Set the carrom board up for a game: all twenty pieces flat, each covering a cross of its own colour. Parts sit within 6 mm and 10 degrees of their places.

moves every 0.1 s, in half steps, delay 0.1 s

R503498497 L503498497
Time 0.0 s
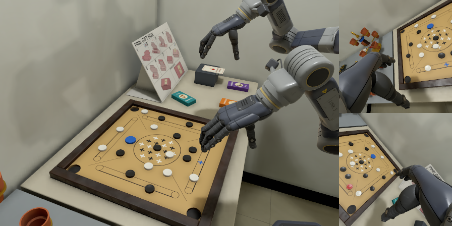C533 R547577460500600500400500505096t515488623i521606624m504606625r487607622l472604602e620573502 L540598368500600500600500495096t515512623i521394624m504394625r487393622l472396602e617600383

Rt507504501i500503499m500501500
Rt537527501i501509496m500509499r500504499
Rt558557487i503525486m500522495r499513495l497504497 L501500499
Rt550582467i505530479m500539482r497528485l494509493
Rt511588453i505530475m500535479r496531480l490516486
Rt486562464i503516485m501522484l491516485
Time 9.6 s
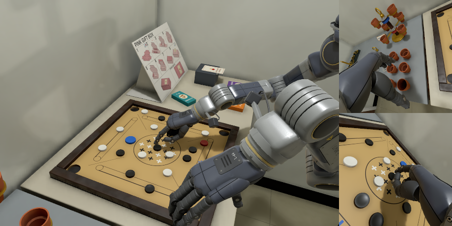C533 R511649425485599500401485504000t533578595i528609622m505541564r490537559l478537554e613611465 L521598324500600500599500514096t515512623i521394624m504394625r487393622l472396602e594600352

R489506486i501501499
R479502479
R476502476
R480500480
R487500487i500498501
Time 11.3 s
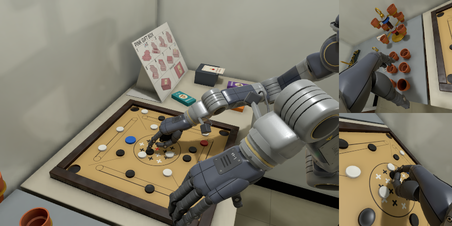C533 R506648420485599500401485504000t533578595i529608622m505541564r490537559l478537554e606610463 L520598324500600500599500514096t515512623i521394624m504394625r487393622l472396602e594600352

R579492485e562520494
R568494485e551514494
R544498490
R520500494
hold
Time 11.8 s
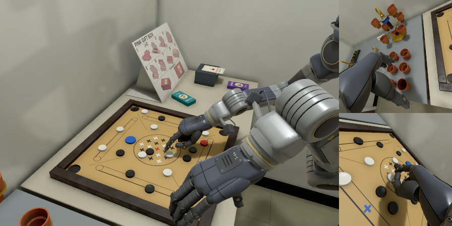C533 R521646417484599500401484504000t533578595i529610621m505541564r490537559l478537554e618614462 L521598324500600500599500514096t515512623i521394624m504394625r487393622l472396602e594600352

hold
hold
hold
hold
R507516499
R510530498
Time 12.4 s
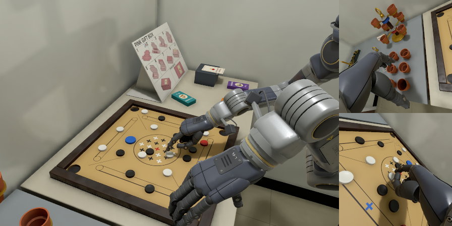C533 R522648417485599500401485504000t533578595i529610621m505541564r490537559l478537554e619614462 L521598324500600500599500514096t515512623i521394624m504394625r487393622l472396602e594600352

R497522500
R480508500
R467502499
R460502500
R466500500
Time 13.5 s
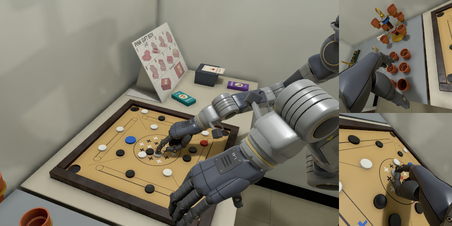C533 R512651417484599500401484504000t533578595i529611621m505541564r490537559l478537554e612614460 L521598324500600500599500514096t515512623i521394624m504394625r487393622l472396602e594600352

R493480499
R507480496
R530484493i500501500
R561490489e545508500
R582492485e564508501
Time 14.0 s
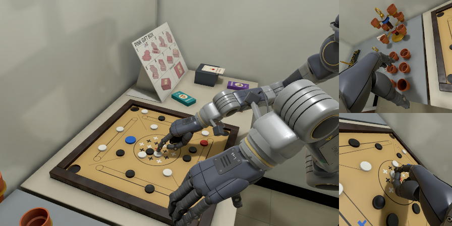C533 R516647417485599500401485504000t533578595i528609622m505541564r490537559l478537554e615614461 L521598324500600500599500514096t515512623i521394624m504394625r487393622l472396602e594600352

R588494485e566504501
R579498485e552490515
R559500488e529480525
R538500493e512480523
R518500496e503488511
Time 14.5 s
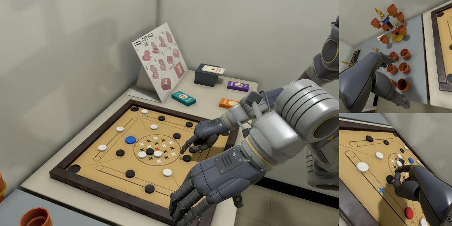C533 R535646413484599500401484504000t533578595i528610622m505541564r490537559l478537554e628612465 L521598324500600500599500514096t515512623i521394624m504394625r487393622l472396602e594600352

hold
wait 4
R503500500
hold
hold
hold
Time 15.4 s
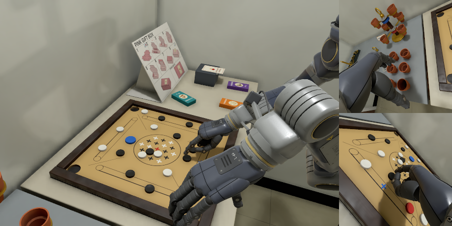C533 R536647413485599500401485504000t533578595i528610622m505541564r490537559l478537554e628611465 L521598324500600500599500514096t515512623i521394624m504394625r487393622l472396602e594600352

R506516497e494492511
R508530497e492482520
R501522499e485484519
R489506500i500501499e476490510
R470502502e467500502
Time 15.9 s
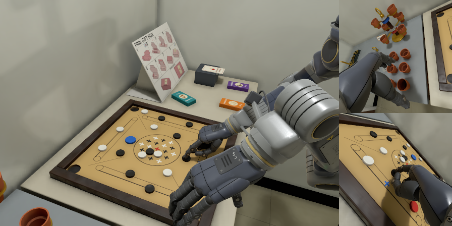C533 R536651413484599500401484504000t533578595i529612621m505541564r490537559l478537554e625608469 L521598324500600500599500514096t515512623i521394624m504394625r487393622l472396602e594600352

R456502502i500498500e462506493
R451502502i500498501
R452500503
R460500503i500498501
R467502502i500497501
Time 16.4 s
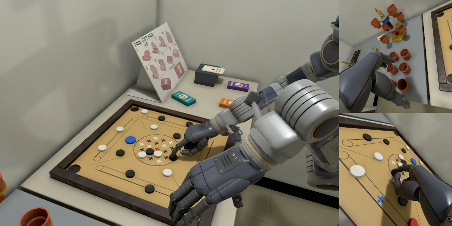C533 R523651414484599500401484504000t533578595i529611621m505541564r490537559l478537554e615609467 L521598324500600500599500514096t515512623i521394624m504394625r487393622l472396602e594600352

R479502502
R489502500
hold
R500500500
hold
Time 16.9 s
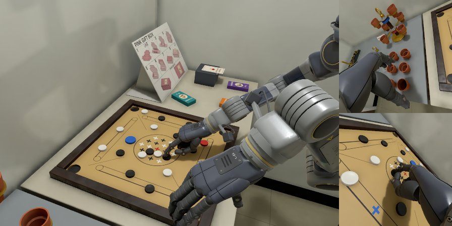C533 R519651414484599500401484504000t533578595i529610621m505541564r490537559l478537554e613609467 L521598324500600500599500514096t515512623i521394624m504394625r487393622l472396602e594600352

Ri499497502
R501500499
R496492499
R491482497i500498501
R490480485i500499500
R490484468i500501499
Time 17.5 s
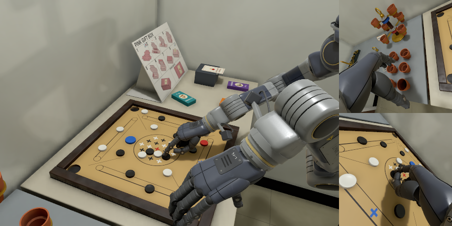C533 R518649414484599500401484504000t533578595i528608623m505541564r490537559l478537554e611608467 L521598324500600500599500514096t515512623i521394624m504394625r487393622l472396602e594600352

R484490442e447506471
R475492420i500502499e430508457
R471496407e422508446
R469498406e422504443
R472498411e429498444
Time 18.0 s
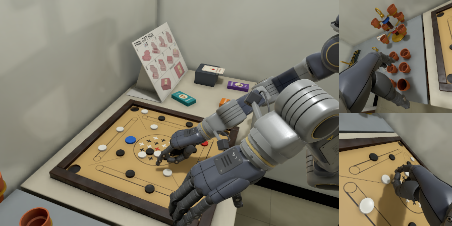C533 R511647395485599500401485504000t533578595i529610621m505541564r490537559l478537554e591610455 L521598324500600500599500514096t515512623i521394624m504394625r487393622l472396602e594600352

R477496424e440492447
R484498445e457492461
R493498465
R498498484
hold
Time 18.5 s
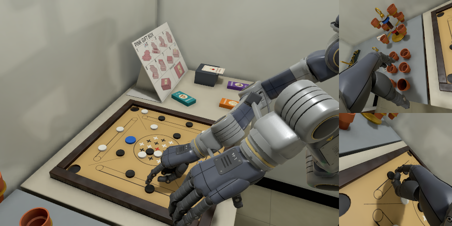C533 R506646379485599500401485504000t533578595i529610621m505541564r490537559l478537554e581609446 L521598323500600500599500514096t515512623i521394624m504394625r487393622l472396602e594600352

hold
R501498499
hold
R501502499
R507516499
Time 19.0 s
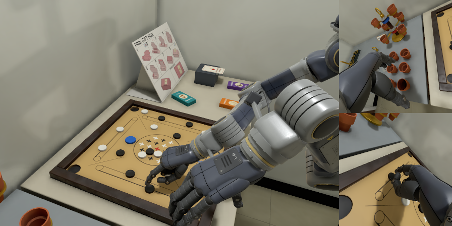C533 R506647379485599500401485504000t533578595i529610621m505541564r490537559l478537554e581609446 L521598323500600500599500514096t515512623i521394624m504394625r487393622l472396602e594600352

R510528501
R507522510
R504508521
R503502540
R501502559i500498501e527496535
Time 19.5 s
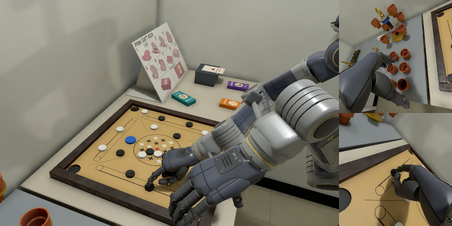C533 R507651384484599500401484504000t533578595i529612621m505541564r490537559l478537554e587611448 L521598323500600500599500514096t515512623i521394624m504394625r487393622l472396602e594600352

R501500576e534492545
R499500586i499497501e540492548
R501500582e537492542
R501502571i499496501e530490535
R501502557e523490528
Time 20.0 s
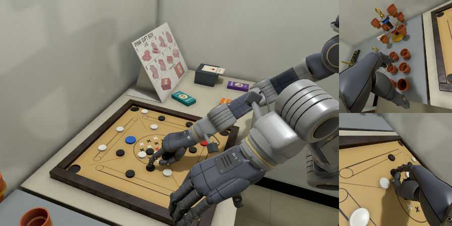C533 R507651403484599500401484504000t533578595i529611621m505541564r490537559l478537554e595610458 L521598324500600500599500514096t515512623i521394624m504394625r487393622l472396602e594600352

R502500544e517490520
R502500530
R500502517i498497502
R500502506i498497502
hold
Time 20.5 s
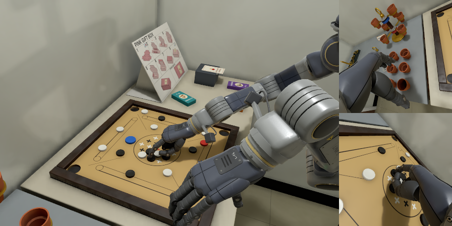C533 R506651413484599500401484503000t533578595i529611621m505541564r490537559l478537554e601608463 L521598324500600500599500514096t515512623i521394624m504394625r487393622l472396602e594600352

hold
R501502499i500497501
R499496499
R493486499i500497501
R484480504i500497501
R479480516i500499500
R468486536i500502499
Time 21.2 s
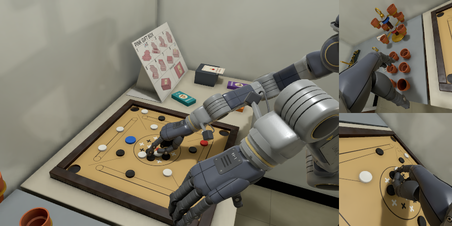C533 R504648414485599500401485504000t533578595i528607622m505541564r490537559l478537554e598605465 L521598324500600500599500514096t515512623i521394624m504394625r487393622l472396602e594600352

R451492561e478466520
R440494573e473460521
R439494574e470464516
R451496558e475472509
R468496539e482482504
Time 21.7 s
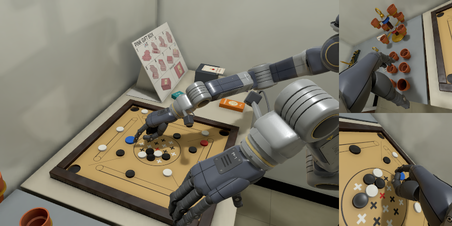C533 R491647429485599500401485504000t533578595i528609621m505541564r490537559l478537554e593598469 L521598324500600500599500514096t515512623i521394624m504394625r487393622l472396602e594600352

R485498519e489490500
R496498507
hold
hold
hold
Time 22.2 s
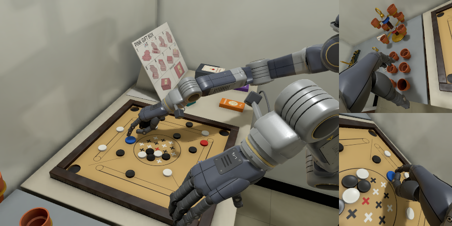C533 R486647435485599500401485504000t533578595i528609621m505541564r490537559l478537554e590595469 L521598324500600500599500514096t515512623i521394624m504394625r487393622l472396602e594600352

hold
R503498497
hold
R503498497
R503498497
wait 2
R506514497
R511528497
R517520497
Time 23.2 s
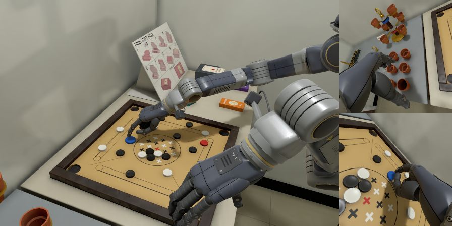C533 R486649435485599500401485504000t533578595i528609621m505541564r490537559l478537554e592597469 L521598324500600500599500514096t515512623i521394624m504394625r487393622l472396602e594600352

R525506494
R544500490
R564500487i501498501e545518508
R582500482e562524508
R596500476e575530501
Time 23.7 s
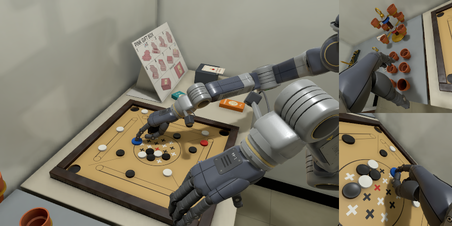C533 R495651433484599500401484504000t533578595i529612621m505541564r490537559l478537554e599601470 L521598324500600500599500514096t515512623i521394624m504394625r487393622l472396602e594600352

R603502469i500497501e581530495
R603502464e578528489
R599500457i499497501e572524484
R591500450i499497501e559516485
R587500445i499497501e535494507
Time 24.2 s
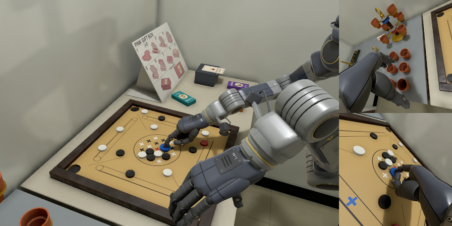C533 R522651425483599500401483504000t533578595i529611621m505541564r490537559l478537554e622609468 L521598324500600500599500514096t515512623i521394624m504394625r487393622l472396602e594600352

R583500447e510474527
R575502455i500498501e495464534
R566502464e486466531
R555502473e482470524
R542500480e482476519
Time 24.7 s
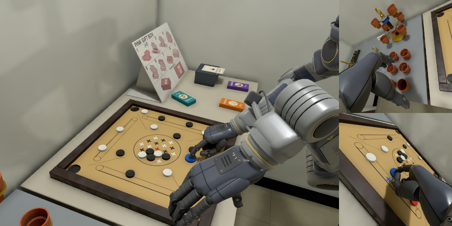C533 R542650412484599500401484504000t533578595i528610621m505541564r490537559l478537554e626603473 L521598324500600500599500514096t515512623i521394624m504394625r487393622l472396602e594600352

R528500486e482482513
R517502491e483490509
R510502496i501498501e490494504
hold
hold
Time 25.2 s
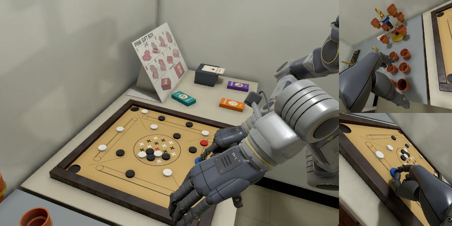C533 R549650409484599500401484504000t533578595i529610621m505541564r490537559l478537554e623599477 L521598324500600500599500514096t515512623i521394624m504394625r487393622l472396602e594600352

Ri500498500
hold
R500500500
R496490499i499497501e477490506
R493480501e465478513
R496480513i500499500e482472519
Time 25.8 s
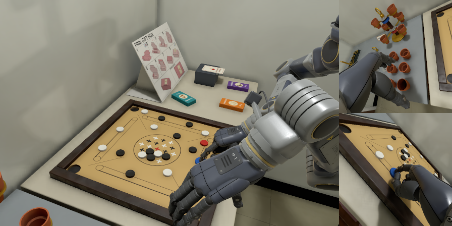C533 R549650409484599500401484504000t533578595i529609621m505541564r490537559l478537554e622598477 L521598324500600500599500514096t515512623i521394624m504394625r487393622l472396602e594600352

R505486530i500501500e510464521
R516488555i500502500e536440532
R523492576e543406545
R523496582e539396541
R521498573e529404528
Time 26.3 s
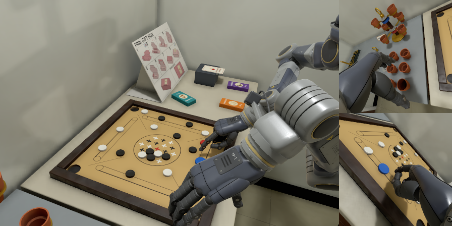C533 R551646423484599500401484504000t533578595i529610622m505541564r490537559l478537554e628577488 L521598324500600500599500514096t515512623i521394624m504394625r487393622l472396602e594600352

R515500554e521432515
R510500532
R506498514
hold
hold
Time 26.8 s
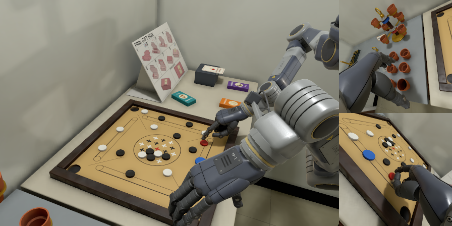C533 R554646434485599500401485504000t533578595i529610622m505541564r490537559l478537554e632567490 L521598324500600500599500514096t515512623i521394624m504394625r487393622l472396602e594600352

hold
hold
hold
R500500497
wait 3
R506514500e492502500
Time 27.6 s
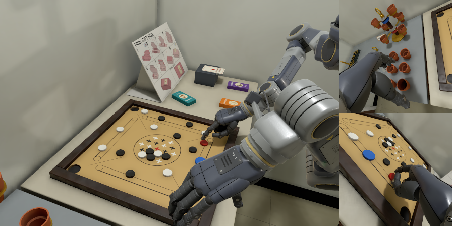C533 R553646433485599500401485504000t533578595i529610622m505541564r490537559l478537554e632568490 L521598324500600500599500514096t515512623i521394624m504394625r487393622l472396602e594600352

R508528500e487504502
R499522499e480506500
R484506499
R462500499
R442500496i500499500
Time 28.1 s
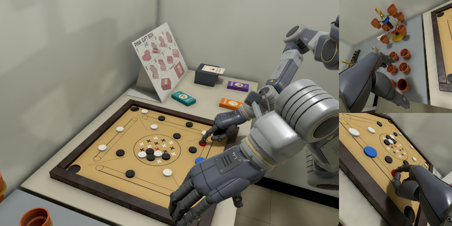C533 R551650434484599500401484504000t533578595i529611621m505541564r490537559l478537554e625569490 L521598324500600500599500514096t515512623i521394624m504394625r487393622l472396602e594600352

R421500489e425514494
R408500485e412514487
R406500481i500499500e406504484
R412500478e408500477
R422500477i500498501e421500475
